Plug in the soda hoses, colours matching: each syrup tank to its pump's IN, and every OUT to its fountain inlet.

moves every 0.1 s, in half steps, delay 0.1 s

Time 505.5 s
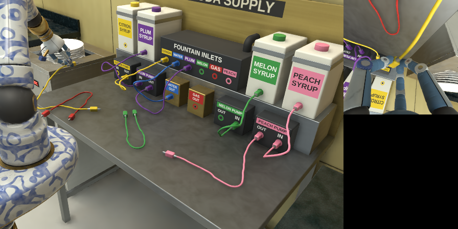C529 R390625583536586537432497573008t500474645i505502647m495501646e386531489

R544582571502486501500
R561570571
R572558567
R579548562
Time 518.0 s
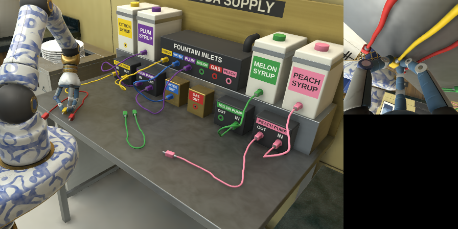C529 R400655534501586448600497497009t500474646i505502647m495502647e395547506

hold
Rt500484498
Rt500498500
Rt500505501
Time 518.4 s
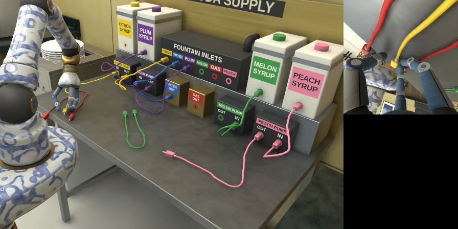C529 R400655534501586448600497497025t500457644i508505647m492504646e395547506

Rt500508502
Rt500506501
hold
hold
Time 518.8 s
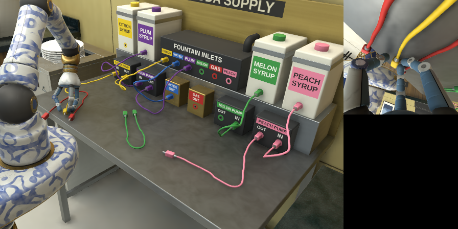C529 R400655534501586448600497497021t500464646i509505647m492504646e395547506

hold
R492484497
R483470492500504500500
R474466485508516499500t500499500
R466468482518530496500
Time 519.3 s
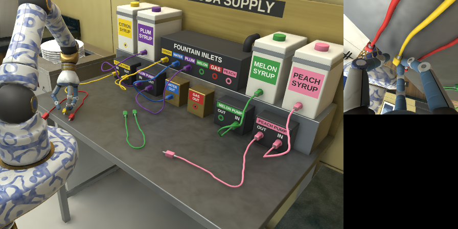C529 R399652533501586448600497496020t500465646i509505647m492504646e395544504

R460470477522542494500
R456472475524544495500
R454478475517532498500
R451482475507516500500
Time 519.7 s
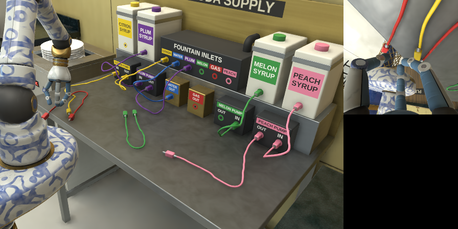C529 R390646529492593463595496469021t500464646i509505647m492504646e393533492

R462494484502506501500
R478502489
R489504494
hold
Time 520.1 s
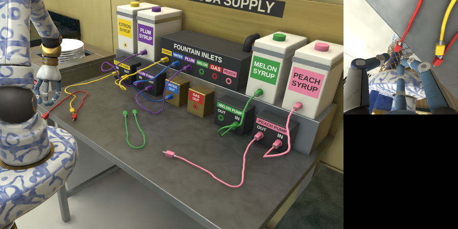C529 R382645525490594467592497461021t500464646i509505647m492504646e390529487

R500500500
hold
R502500501
R500510503500498500500
R502524504500496500500
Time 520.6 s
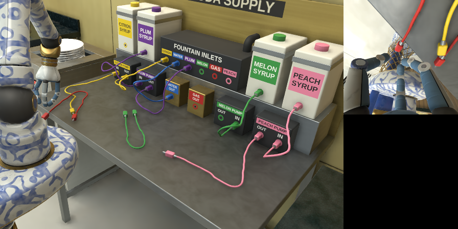C529 R382645525490594467592497462021t500464646i509505647m492504646e390530487

R502536504500492500500
R501540506500488500500
R500540503500490500500
R500536500
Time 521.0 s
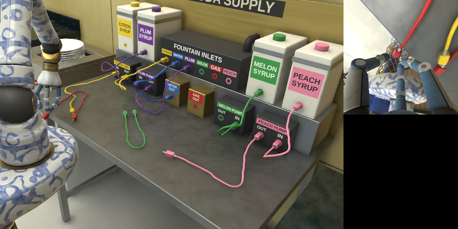C529 R382652526492594466594497467021t500464646i509505647m492505646e390533492

R500526500502498501500
R500516500
R500508500
Ri507502504
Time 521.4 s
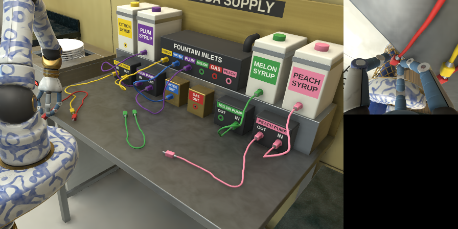C529 R382657526492594467595497469019t500464646i505504645m491504647e389536495

R500504500i511503506
Ri514503506
Ri517504507
Rt500502501i501499502m503499500
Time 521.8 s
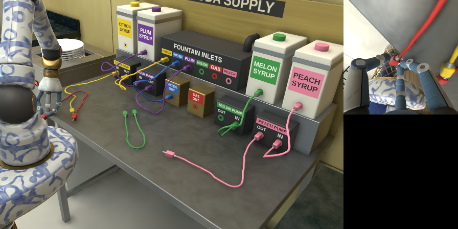C529 R382657526492594467595497469019t500464646i504504645m491505647e389536495

R500506500t500504501i499498502m505498500
R500508500
Rt500505500m506498499
Rt500506500i502500501
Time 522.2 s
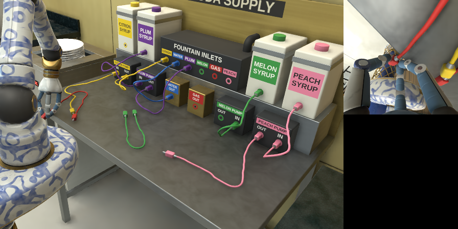C529 R382658526492594467595497469014t500468647i501501646m490504649e389536495

Rt500506500
Rt500506498i495496497m513495493
Rt500516493i482489486m526487482
Rt500525487i472483473m536481468
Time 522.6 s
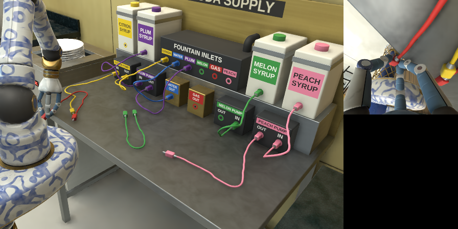C529 R382658526492594467595497469011t500471647i501501645m491503649e389536495

R500494500t500528486i470482470m538481465
R501486498m539482465
R501476498t500522490i475485478m533485473
R501474498t500519492i478487482m530487477
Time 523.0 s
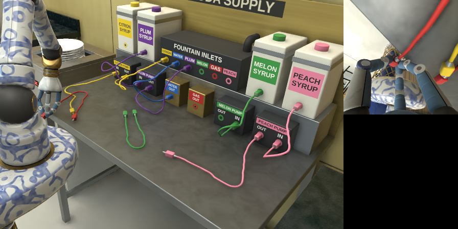C529 R382656526492594467595497469008t500473646i500500644m491501648e389535495

R500484500
R500494500
hold
hold
R503468502497498500500
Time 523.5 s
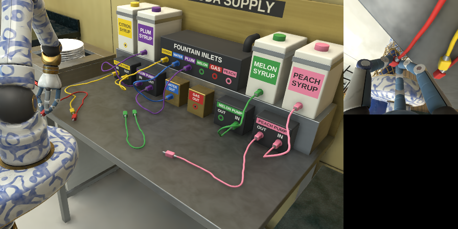C529 R382653526492594467595497469009t500473646i500501645m491501648e390534493

R510434507493496502500
R522408511492490501500t500521491i476486480m532486475
R533394520492484501500t500523489i474484476m535484471
R542388527492478501500t500526487i471483472m537483467
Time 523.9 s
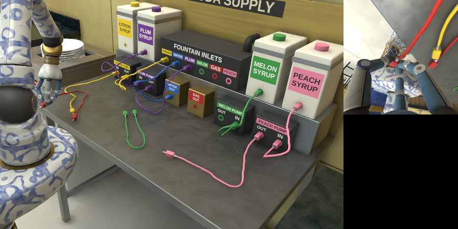C529 R384641528492593463596497473009t500473646i500501645m491501648e391531488

R553390533490472500500t500527486i470482470m538482465
R560396537490468500500
R563400540490466500500
R564400541490464500500
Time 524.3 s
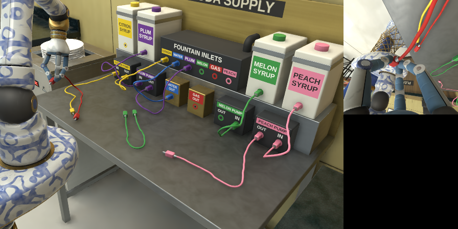C529 R395618534499590457600497492008t500473646i500500645m491501648e394529486

R568404539490462497500
R580422523490458497500
R595446504492452497500
R608476479495448496500
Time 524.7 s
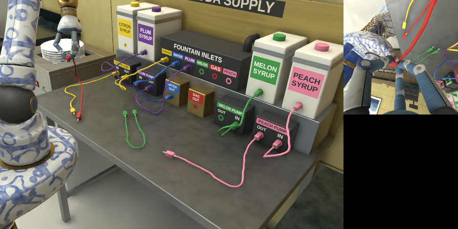C529 R410598542512587453598497520008t500473646i500500645m491501648e397532491

R613502460498446496500
R610518447500450497500
R606526439500454497500
R597532431501460498500
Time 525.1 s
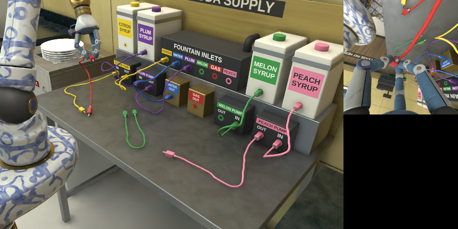C529 R434597534530586459584497554008t500473646i500500645m491501648e401526482

R589538422500466500500
R585542417500468500500
R587544418501464498500
R586548419501454498500
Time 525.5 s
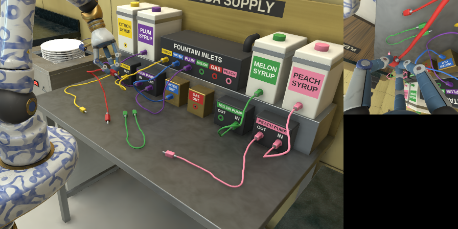C529 R454605518539586468567497574008t500473646i500500645m491501648e404520467

R585552424500444497500
R584556428500438497500
R581556433500436500500
R569552445500434500500
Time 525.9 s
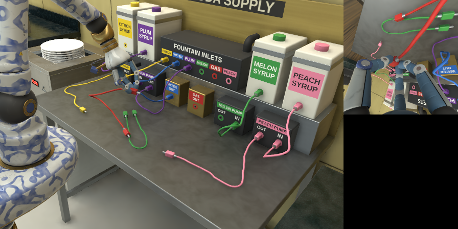C529 R472616503549586485534497594008t500473646i500500645m491501648e404517455

R560550460501432498500
R548546476500436500500
R537542488500440500500
R529534494500448500500
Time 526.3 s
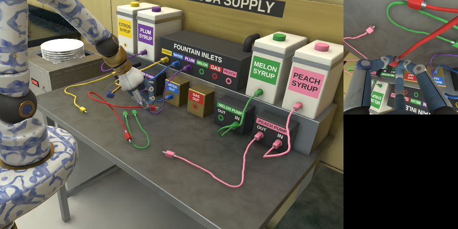C529 R485627495550586509487497599008t500473646i500500644m491501648e407517452

R524526498501460498500
R523522500501466498500
R520522500500468500500
R529530512500464500500
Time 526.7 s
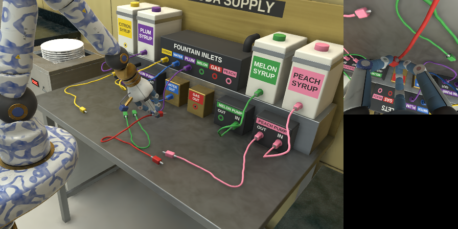C529 R490633495545586525456497590008t500473646i500500644m491501648e416519451

R549540532502452501500
R567544553503454500500
R574540571503470500500
R565536579501484498500
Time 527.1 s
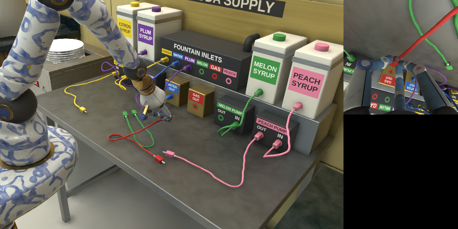C529 R500641501535586537432496573008t500473646i500500644m491501648e437526442

R557530573501492498500
R549524562
R540520553
R535516546498500499500
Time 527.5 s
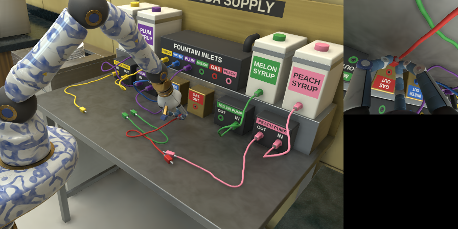C529 R512648516531586541426495567008t500473646i500500644m491501648e452537449

R528512539e517524538
R520508527e510516527
Rt500521490i476485478m534485473e502506514
Rt500518492i479487482m531487477
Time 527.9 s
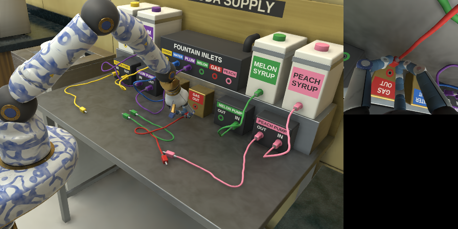C529 R519651525531586540426496567008t500473645i499501645m491501648e456542456

R500498500
hold
hold
hold
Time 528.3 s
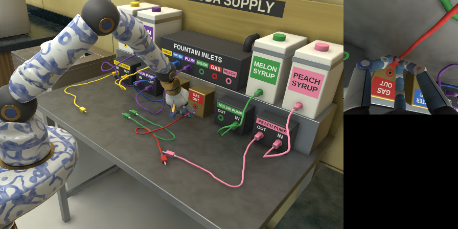C529 R519651525532586540426496567009t500473646i500501645m491501648e456543457

R497486508500492500500
R497474518500486500500
R504478518500490500500
R511492518
